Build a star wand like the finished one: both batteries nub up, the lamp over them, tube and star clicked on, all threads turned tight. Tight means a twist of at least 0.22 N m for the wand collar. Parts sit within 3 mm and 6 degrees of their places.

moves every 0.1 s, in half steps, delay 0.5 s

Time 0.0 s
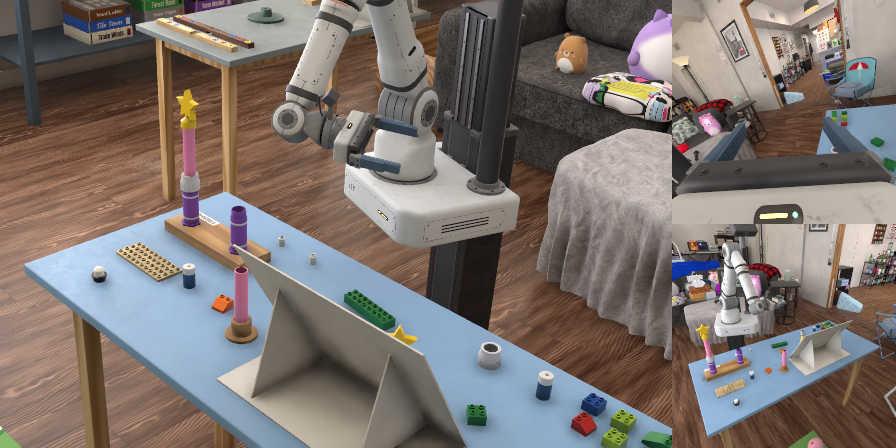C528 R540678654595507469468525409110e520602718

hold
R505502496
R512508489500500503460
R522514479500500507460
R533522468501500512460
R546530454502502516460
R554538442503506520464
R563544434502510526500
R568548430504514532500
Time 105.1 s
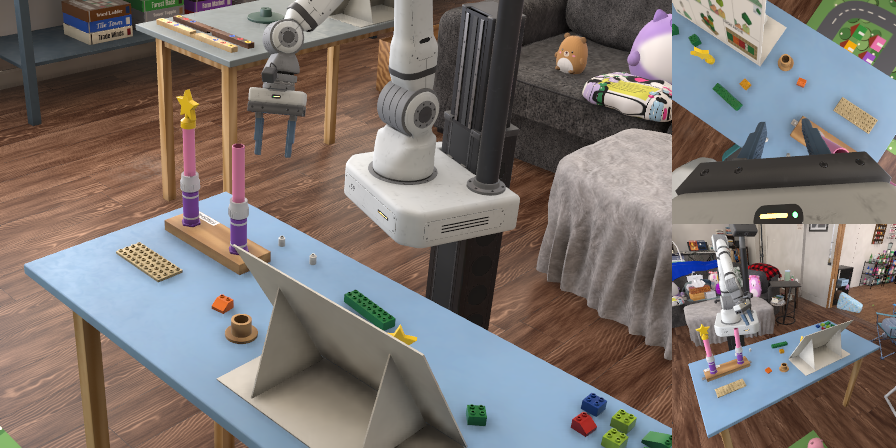C528 R477696676499592461400500502050e541592748

R575540413499434498500
R571540411500444500500
R567538409500450500500
R567538409500458500500
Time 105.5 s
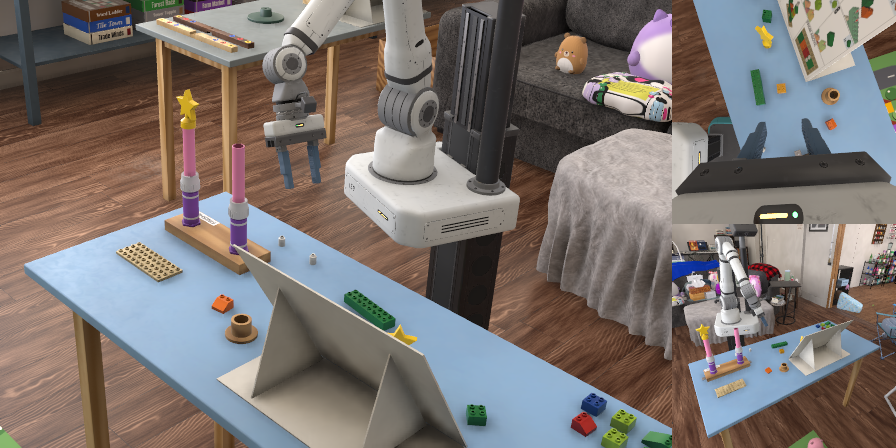C528 R493703658522592468419500442050e531594736

R566540407500464500500
R565542410498472501500
R562544409498476501500
R558548417500480500500
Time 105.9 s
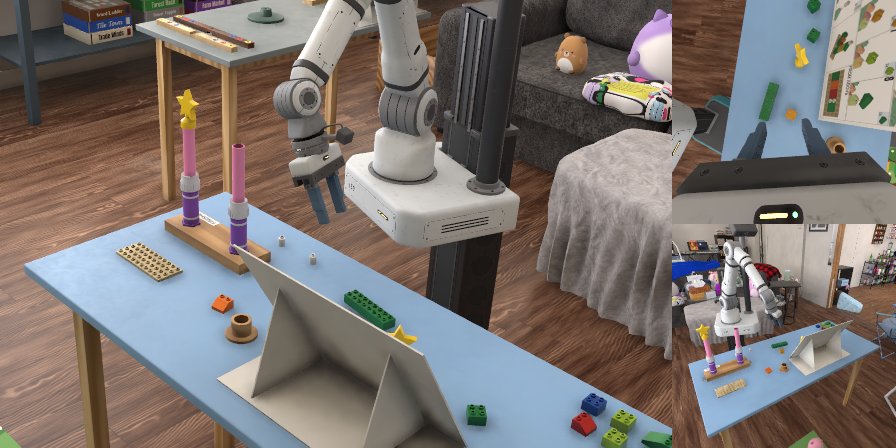C528 R508711641534592482452500412050e526600718

R553552424500484500500
R543558441500490500500
R531558457497494500500
R516552478
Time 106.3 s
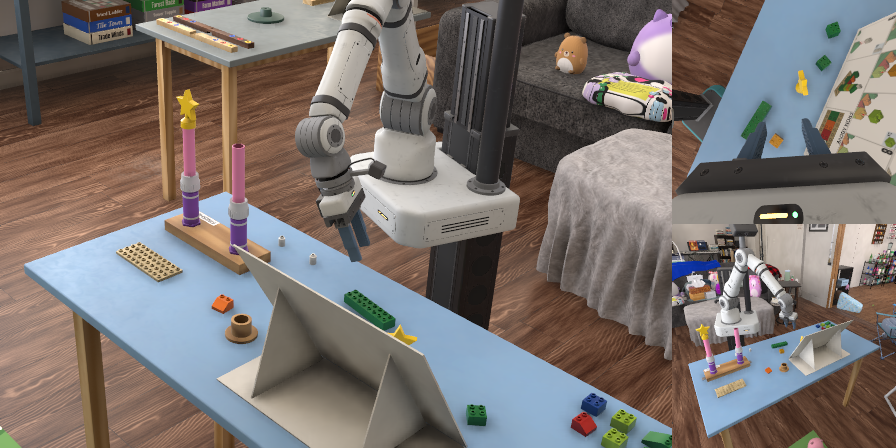C528 R522720620537593491476500403050e527611696

R504540492
R501524502500500500500
R500514503
hold
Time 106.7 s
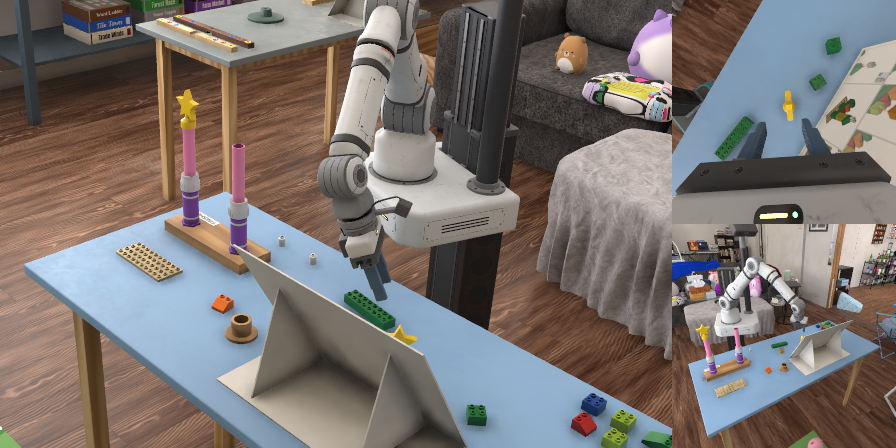C528 R532731607537593495485501401050e529622683

hold
hold
hold
R503508498
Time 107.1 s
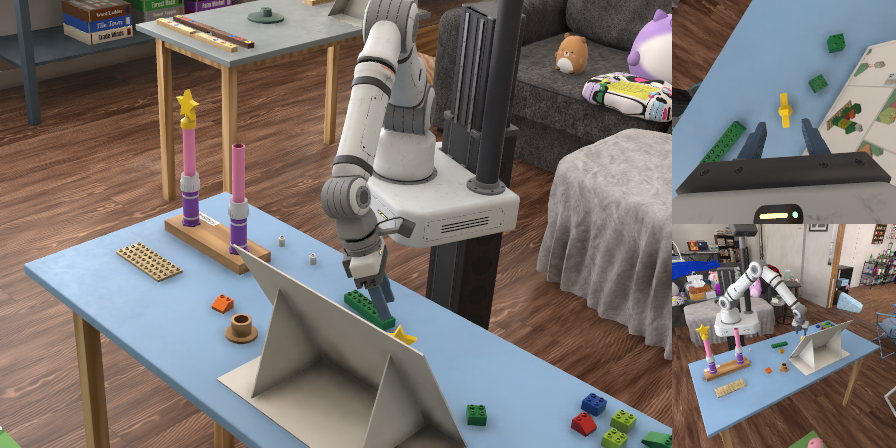C528 R532737606537593495486500401050e528625680

R508518497
R512528496
R515534497500502500500
R519542496
R521548495
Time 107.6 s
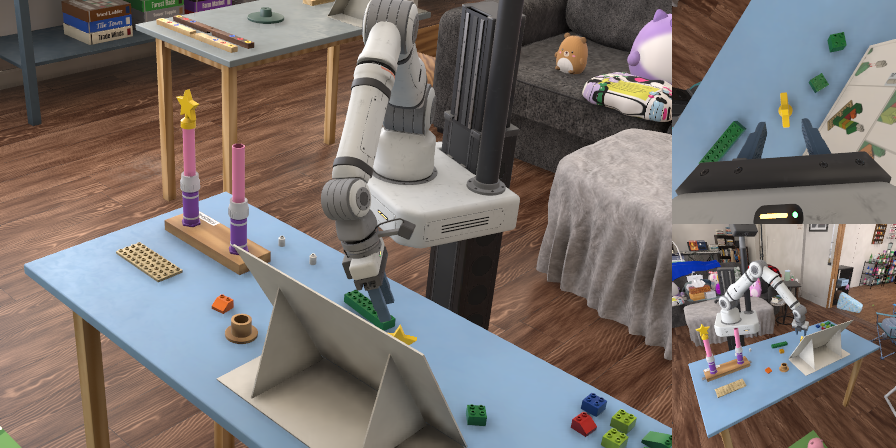C528 R532738606537593495486500401050e528625680

R519548496
R516542498
R513532498
R512524499500500500460
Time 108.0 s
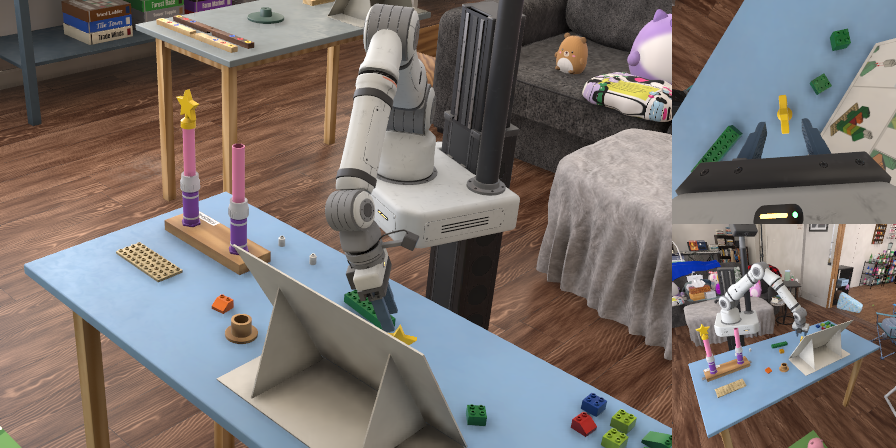C528 R535744606537593494485500401050e529628678

R506516498500500500460
R504510499500500500460
R502504499498500501460
R500500500498500501468
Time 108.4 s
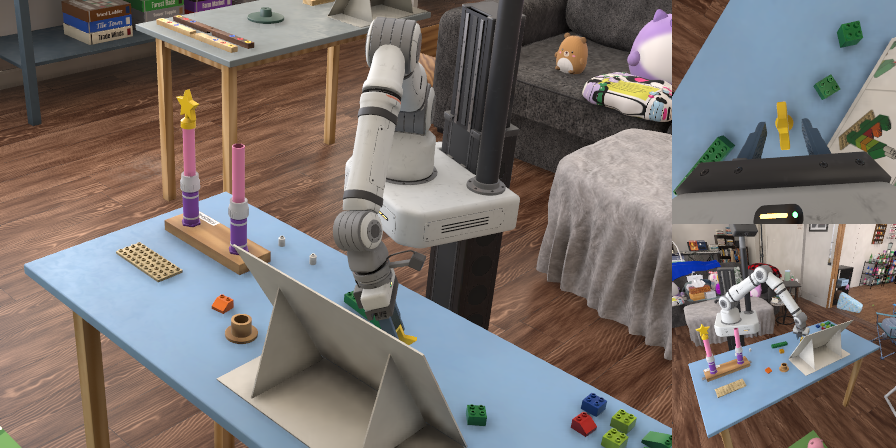C528 R538753605537593495485500401050e530633673

hold
hold
hold
hold
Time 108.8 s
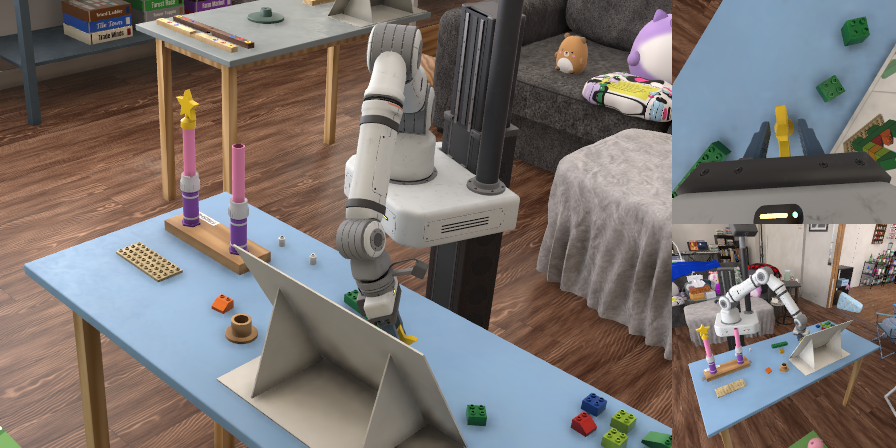C528 R540756605537593495485500401035e530635672

R500488500
R501476502
R498458504
R494444509
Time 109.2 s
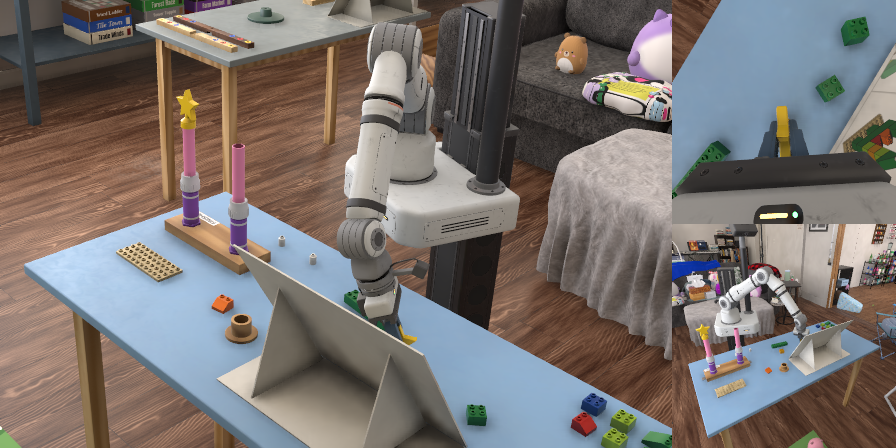C528 R540756605537593494485500401014e531635672

R481430524
R469424543502502499500
R456424558502504499500
R448426568502506499500
R444432576500506500500
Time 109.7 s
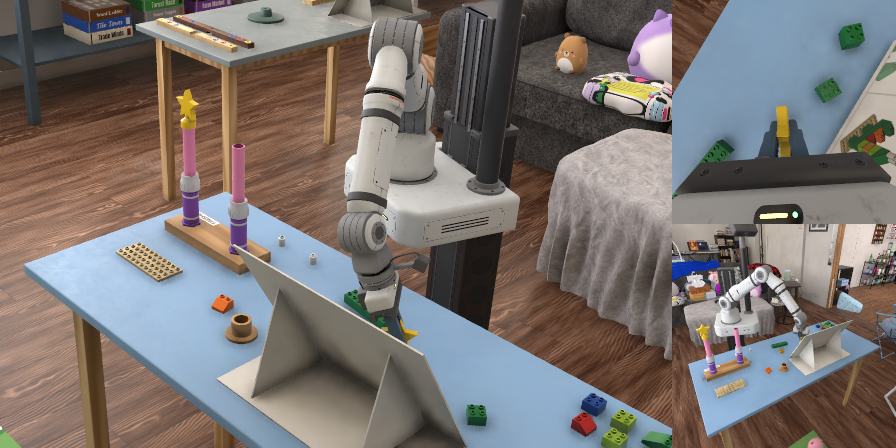C528 R540752605537593494485500401014e531632674

R440434581500508500500
R439438582501508502500
R438438581503510500500
R435438580503510500500
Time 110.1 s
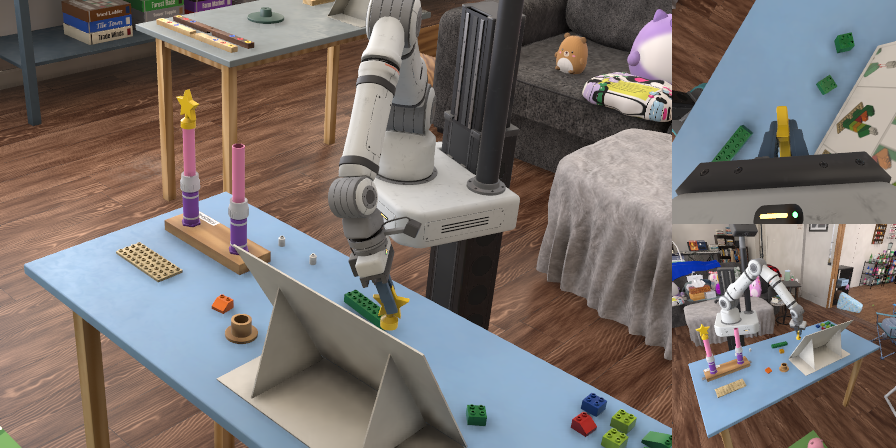C528 R533735614537593493483500402014e528618687

R432438580500510500500
R432438580500510500500
R433438577501512502500
R431438575503514500500
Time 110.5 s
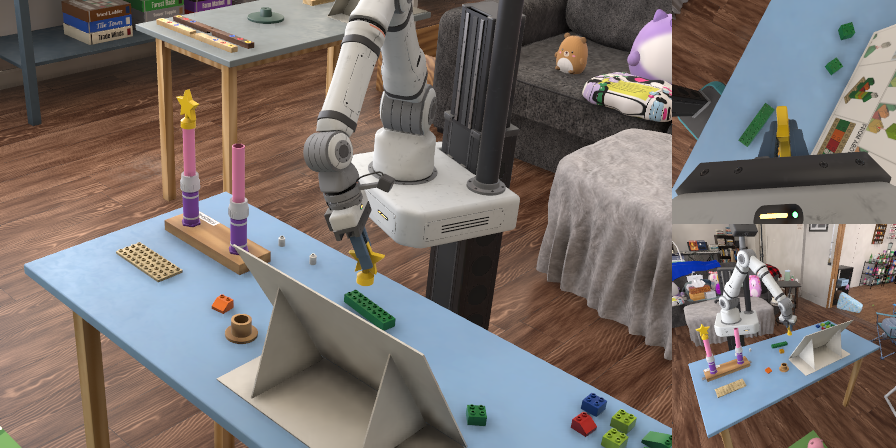C528 R520722630536593491477499403014e526607704

R429440575503514500500
R424440576500516500500
R423442574500516500500
R423444574501518502500
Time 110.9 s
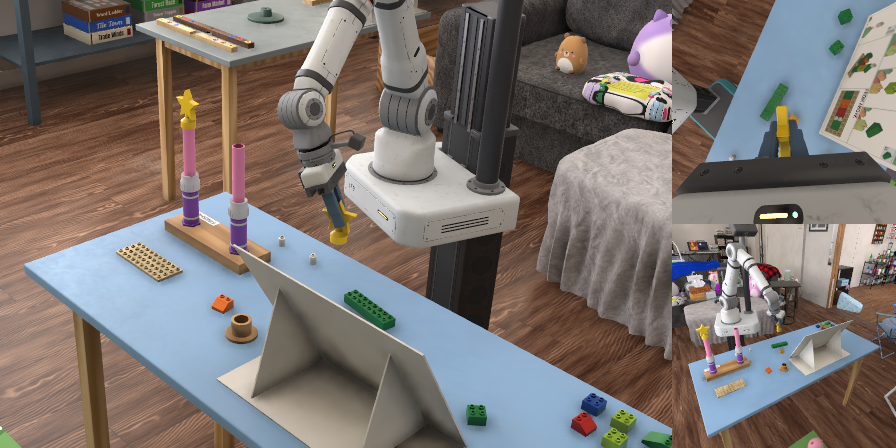C528 R509711644536592488471499404014e525601716

R420448574503518500500
R419450575503520500500
R419452575500520500500
R419454575500520500500
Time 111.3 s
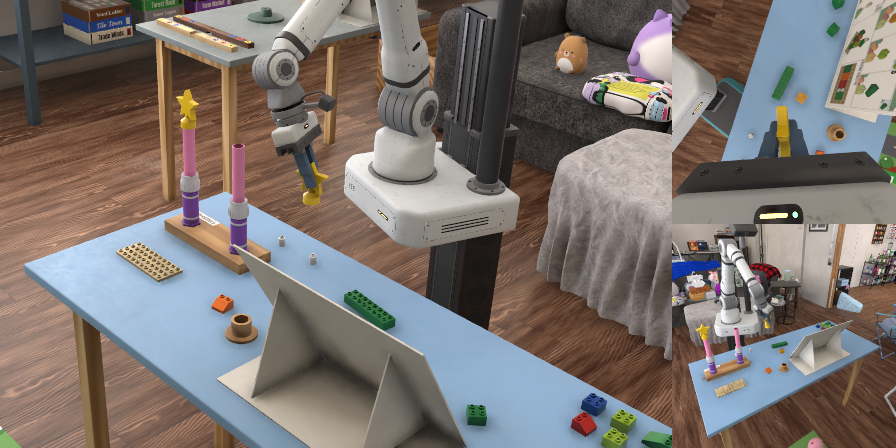C528 R494699659535593485461500408014e526597729

R417458576501520502500
R417464576503522500500
R422468573502522499500
R427478566500518500500
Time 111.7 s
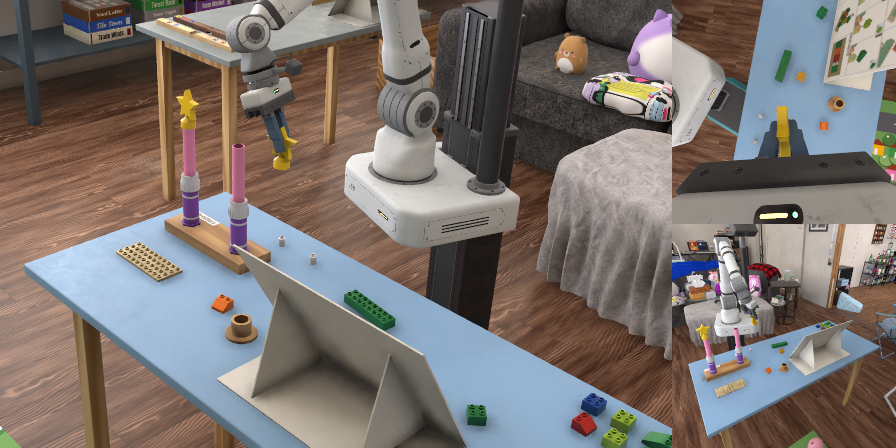C528 R479688674533593481450500414014e527595737

R437492559501516502500
R455514543501512502500
R473530525
R490536510500502500500
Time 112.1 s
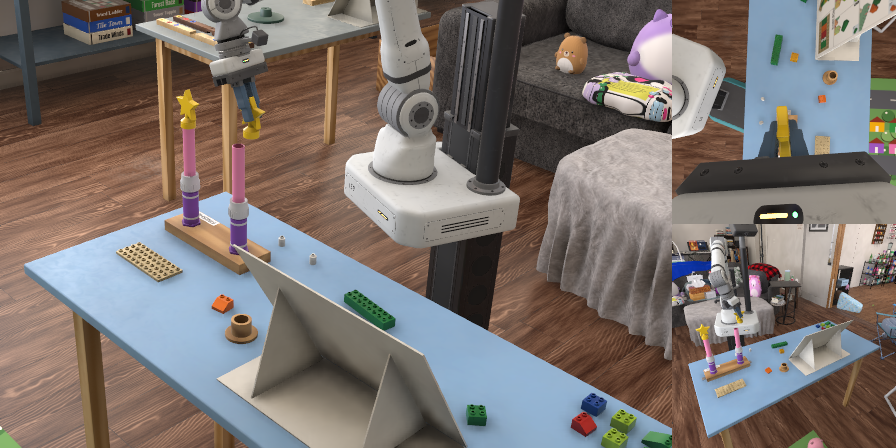C528 R460678691529593476436500423014e523595742

R498530501
R502518499
R502510499
hold
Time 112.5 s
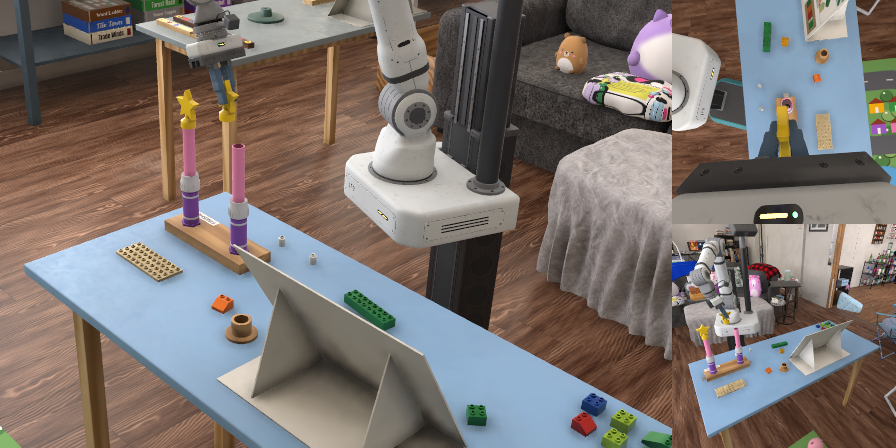C528 R449677701526593473429500430014e519596744

hold
hold
hold
R500500500
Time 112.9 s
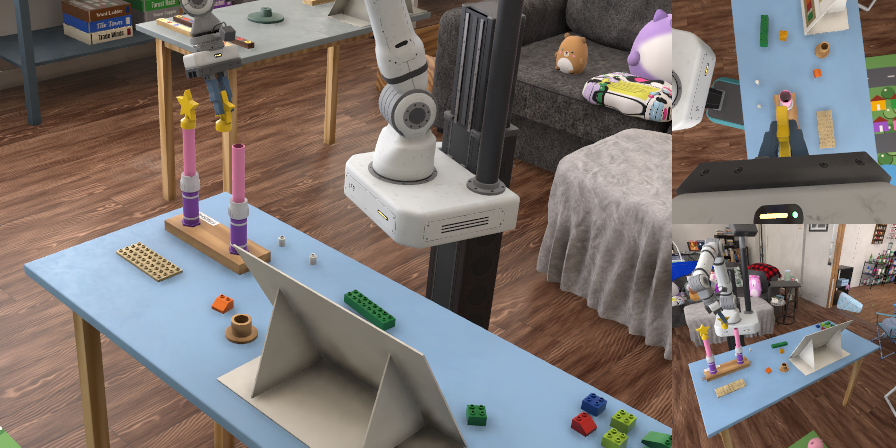C528 R448683703526593473428500431014e516597743

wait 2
R507500492
R514502485
R519502476
R523502471
R527502465
R528502464
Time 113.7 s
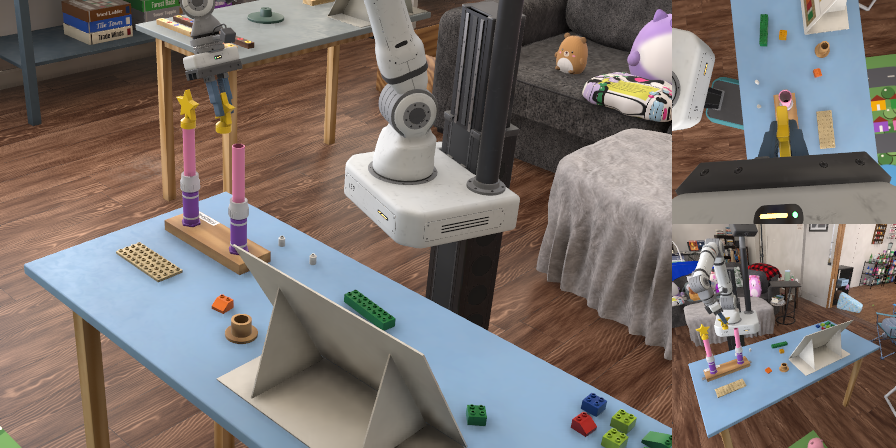C528 R448684702526593473428500431014e516597743

R526504471
R519506479
R511506487
R504504495
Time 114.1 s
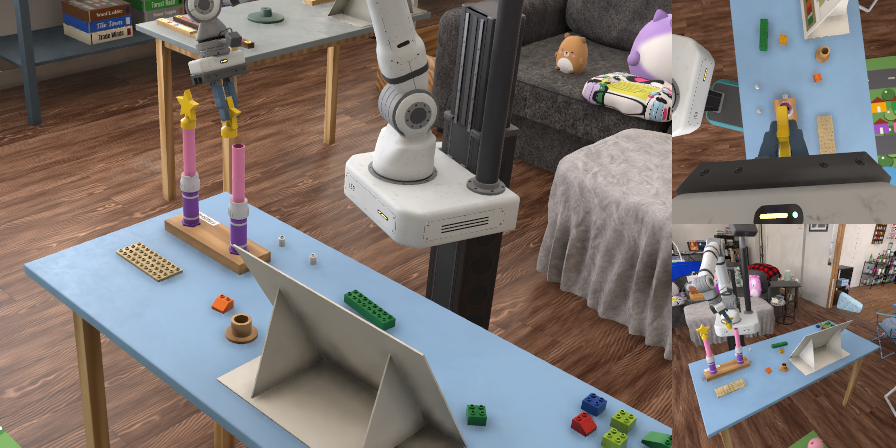C528 R452685697526593473428500431014e518596743

R500502500
R500502500
hold
hold
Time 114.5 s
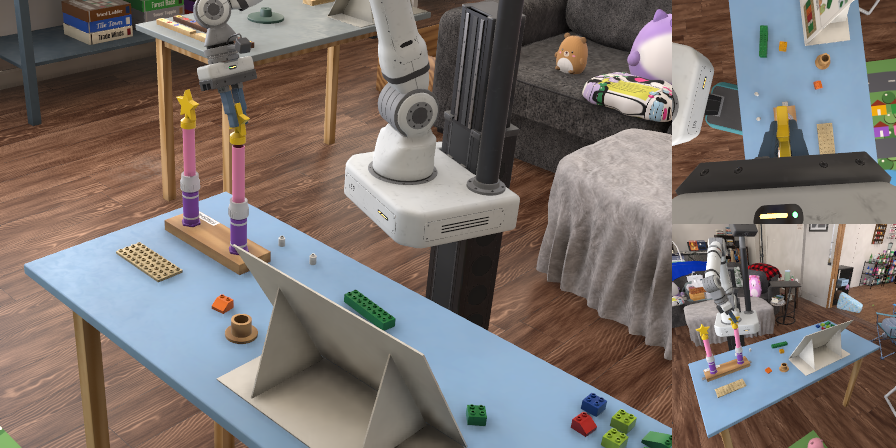C528 R457686692526593473428500430014e521596741

hold
R500502500
R500506500
R500510500
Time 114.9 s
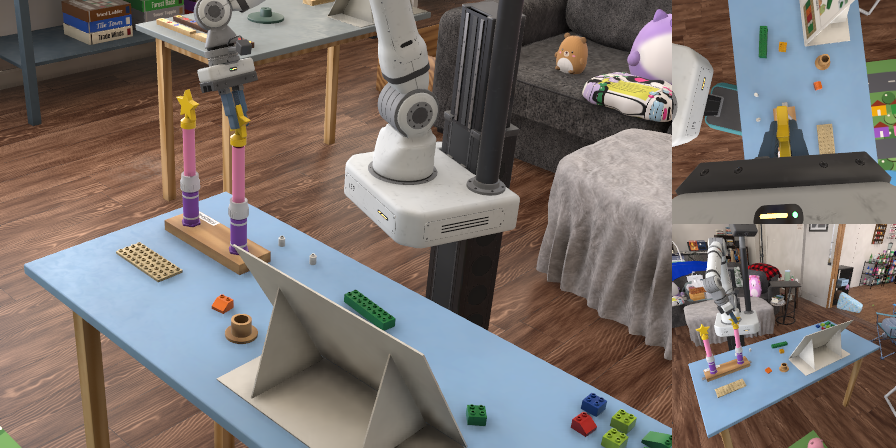C528 R457686691526593473428500431014e520596741

R500510500
R500510500
R500510500
R500512500
R499514498
R499516498
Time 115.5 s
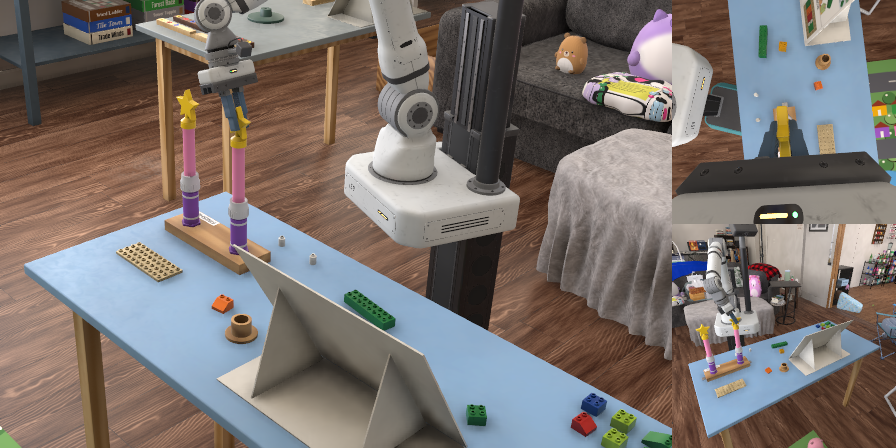C528 R457687691526593473428500431014e520596741

R500516500
R500520500
R500522500
R500526497
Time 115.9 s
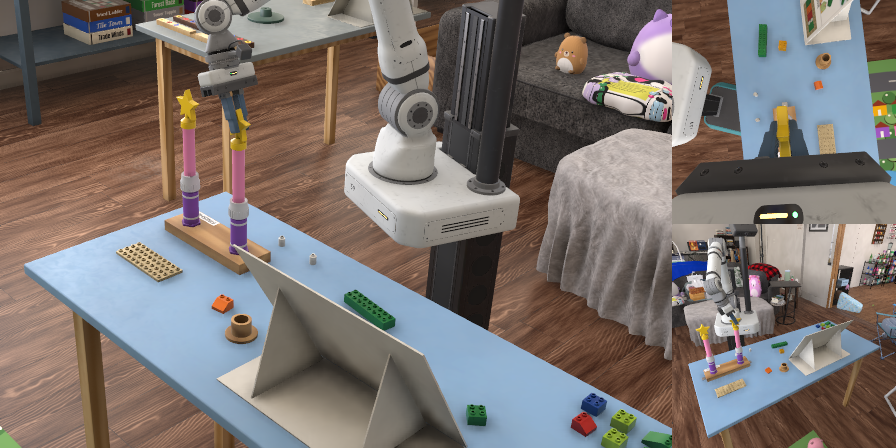C528 R457689692526593473428500431014e519596741

R500528497
R499500498500500500500
hold
hold
